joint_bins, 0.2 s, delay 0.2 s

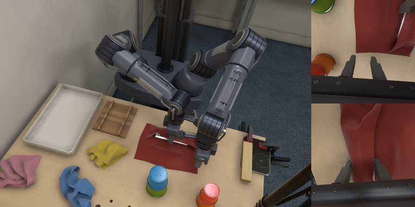R joints -26 64 37 80 -49 71 -16, 398 158 15, -1 0 -100, 100 5 -1, 49. L joints 12 29 11 87 -28 66 -76, 505 285 72, 0 0 -100, -100 -7 0, 34. Torso joints 325. Base. Camera 1049 234 988, -63 -16 -76, -31 95 6

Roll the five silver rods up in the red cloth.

128 128 128 128 128 128 128 113 128 128 128 128 128 128 128 78 128 128 128 128
